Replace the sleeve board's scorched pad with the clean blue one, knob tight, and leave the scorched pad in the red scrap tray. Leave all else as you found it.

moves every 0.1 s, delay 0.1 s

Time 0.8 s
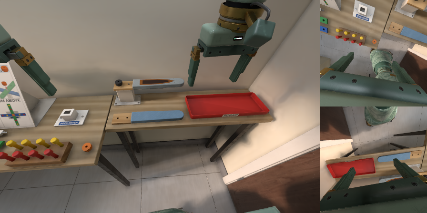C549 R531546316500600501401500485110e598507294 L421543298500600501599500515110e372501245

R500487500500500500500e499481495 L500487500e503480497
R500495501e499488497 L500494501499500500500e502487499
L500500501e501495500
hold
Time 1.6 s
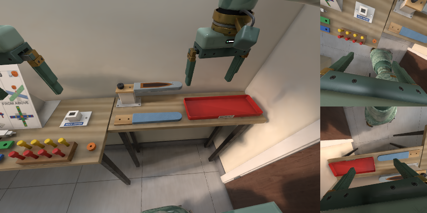C549 R531549319500600500401500485110e597507295 L420545301500600500599501515110e373501248

B507501499
B512502499
B517503499
B520504499
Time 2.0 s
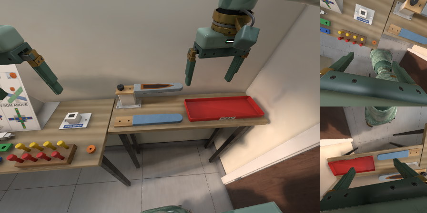C549 R531549319500600500401500485110e597507295 L420545301499600500599501515110e373501248

B521504498
B521504498
B521504498
R500499499 B519504499
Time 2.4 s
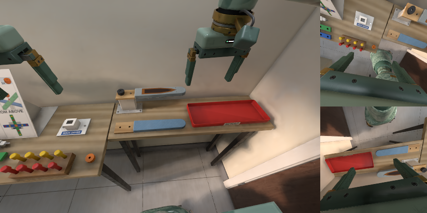C549 R531549319500600500401500485110e597507295 L420545301500600500599501515110e373501247

B515503499
B511502499
hold
hold
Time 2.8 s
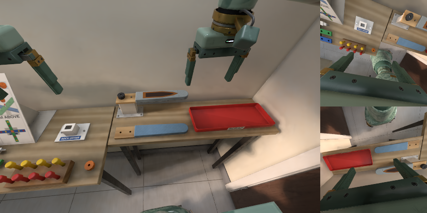C549 R531549319500600500401500485110e597507295 L420546301500600499599500515110e373501247

hold
hold
hold
hold
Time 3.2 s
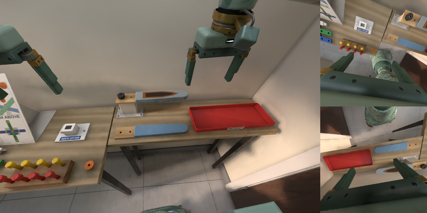C549 R531549319500600500401500485110e597507295 L420545301500600500599501515110e373501247

hold
L501501500
L505507508500503500500
L511515517500507500500
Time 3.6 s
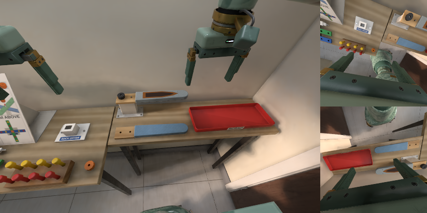C549 R531549319500600500401500485110e597507295 L421547302500600500599500514110e373502249

L519524528500511500500
L524532537501514499500
L527536541501516499500
L528537542501517500500
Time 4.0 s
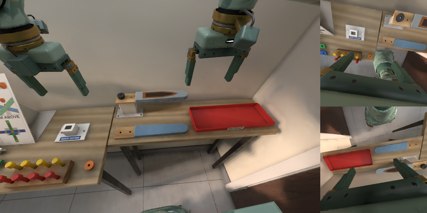C549 R531549319500600500401500485110e597507295 L430560317500600499600500494110e381508265

L528537542501516500500
L527537542501516499500
L527537542501516499500
L526535540502515500500
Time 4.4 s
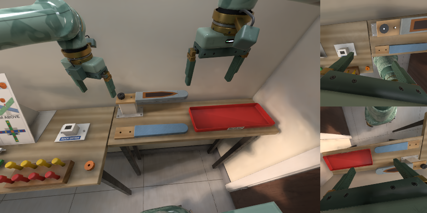C549 R531549319500600500401500485110e597507295 L442576335500600498595499470110e394519281

L521528531502512500500
L515519521502509500500
L507509511
L502502503501501500500
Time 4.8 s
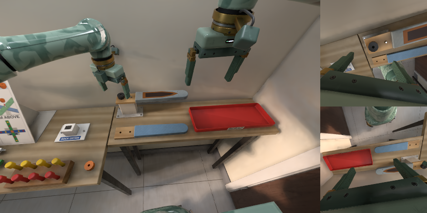C549 R531549319500600500401500485110e597507295 L449585345500600500591500457110e404527288

hold
L500499500
hold
R500500500500501500466 L500500500500501500460
R499504502500505500500 L500501501500506500460
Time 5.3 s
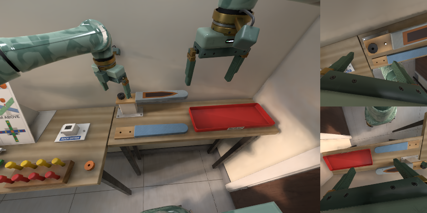C549 R531549319500600500401500485108e597507295 L449585345500600500590500457110e404527288

R497509504500511500500 L500502503501512500460
R494517509500521500500 L500505506501520500474
R491523513500529500500 L501508508500528500500
R490529517500536500500 L501510508500532500500
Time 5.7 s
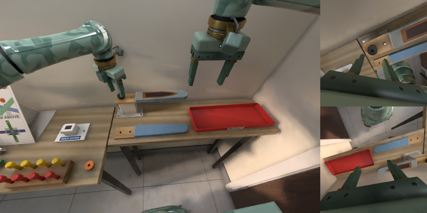C549 R529555322500600500400500508076e595511299 L449587347500600500578500438048e406531289

R489533519500541500500 L501509509501532500500
R488534519501543500500 L501509507501528500500
R488535519501543500500 L501510505501521500500
R488534518501543501500 L500513503501512500500
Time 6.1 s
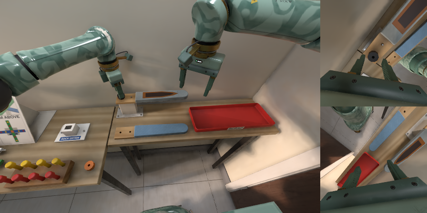C549 R524569331501600500423501564076e589521304 L449592350500600500544500410048e409537290

R488534518501543501500 L500515501
R489530517501539500500 L500511500
R491526515500533500500 L500505500500500500474
R493519510500524500500 L500501499
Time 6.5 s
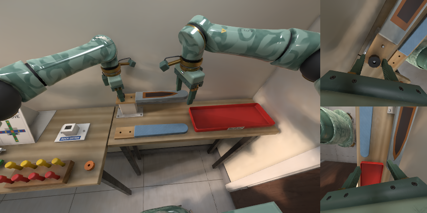C549 R519583338500600500473501596076e584530308 L449597351500600500538500407048e409540290

R496512506501515500500
R498505503501507500500
hold
hold
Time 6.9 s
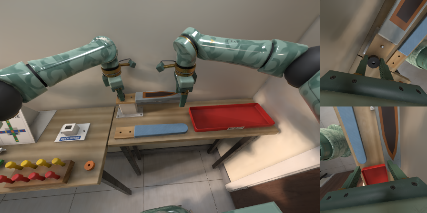C549 R518588341500600500493500600076e582533309 L450597350500600500537500407032e409540290

hold
hold
L499500501500493500500
L499500501500484500500
L499500501500469500500
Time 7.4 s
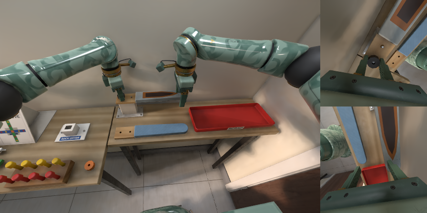C549 R518588341500600500492500600076e582533309 L449597351500600500543500410032e409540291

L499500501500456500500
L499500501499451500500
L499500501499449500500
L499500501499449500500
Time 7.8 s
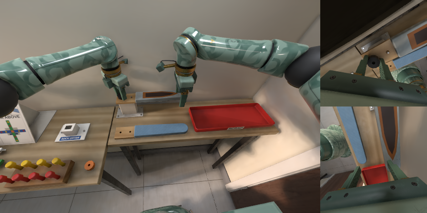C549 R518588341500600500492500600076e582533309 L449597351500600501588500453032e409536291

L499500501499448499500e502487501
L499500500499448499500
L499500500499448499500
L500500500499449499500
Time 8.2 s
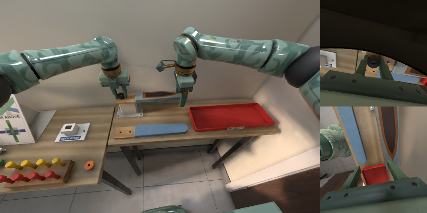C549 R518588341500600500492500600076e582533309 L449597351499600501596500527032e410531291

L500500500499449499500
L500500501499449499500
L500500501499452499500
L500500501500470499500
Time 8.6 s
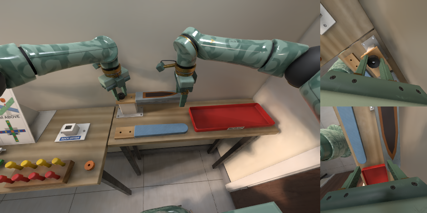C549 R518587341500600500492500600076e582533309 L449597351499600500553500585032e411527291

L500500501500492499510
L500500501500522499500
R500500500 L500500500500547499500e497508500
L500499499501558500500
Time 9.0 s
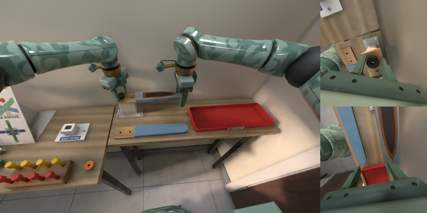C549 R518588341500600500492500600076e582533309 L449597351500600500559500581042e411528291

L500499499501560500500
L500499499501560500500
L500500500501560501500
L500500500501560501500
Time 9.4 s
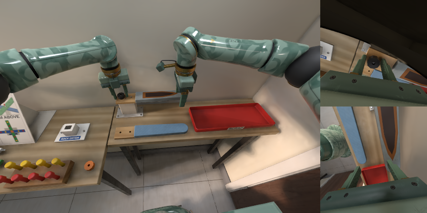C549 R518587341500600500492500600076e582533309 L449597351500600500600500505042e409534290

L500499499501560500500
L500499499501560500500e500508500
L500500499501560501500
L500499500501559501500
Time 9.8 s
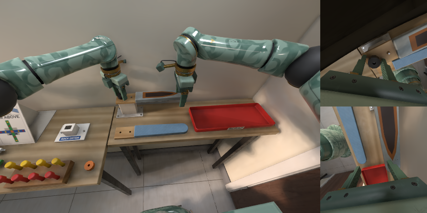C549 R518588341500600500492500600076e582533309 L449597351500600500566500425042e409538290

L500500500500560501500
L500500500501560501500
L501499499501555500500
L500499499500535500500
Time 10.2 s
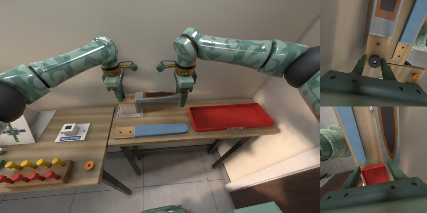C549 R518588341500600500492500600076e582533309 L449597351500600500484500401042e409543290

L500499499500509500480
L500500499500477500500
L500500500500452500500
L501500501500442500500
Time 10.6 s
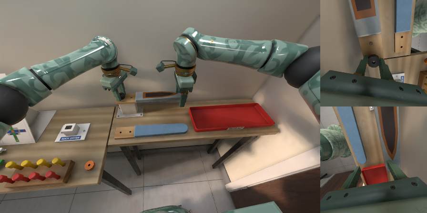C549 R518588341500600500492500600076e582533309 L449597351500600500487500401032e409543291

L501500501500440500500
L500500502499439500500
L500500502499438499500e501485502
L500500502499438499500
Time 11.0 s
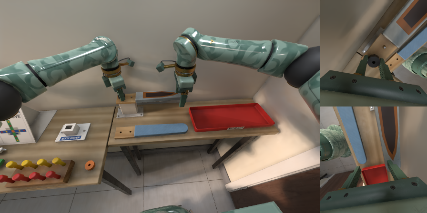C549 R518588341500600500492500600076e582533309 L449597351500600500569500428032e409537291

L500500502499439499500
L500500502499439499500
L500500502500439499500
L500500503500439499500
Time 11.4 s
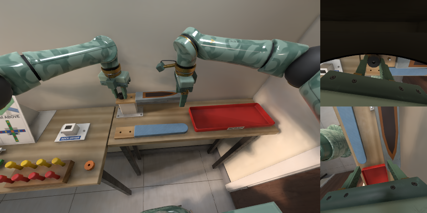C549 R518587341500600500492500600076e582533309 L449597350499600500600501509032e410532291

L500500503500439499500
L499500502500439499500
L499500502500443499500
L499500502500463499500
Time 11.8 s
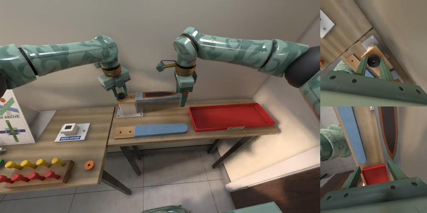C549 R518587341500600500492500600076e582533309 L449597350500600500556500583032e411527291

L499500502500490500510
L499500502500522500500e501501500
L499500501500547500500
L500499499501558500500
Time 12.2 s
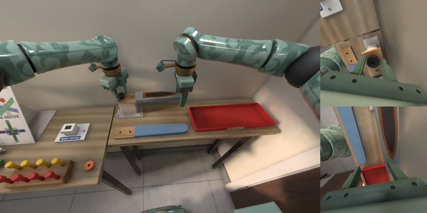C549 R518588341500600500492500600076e582533309 L449597351500600500559500581042e411528291

L500499499501560500500
L500500500501560500500
L500500500500559500500
L500500499500560500500
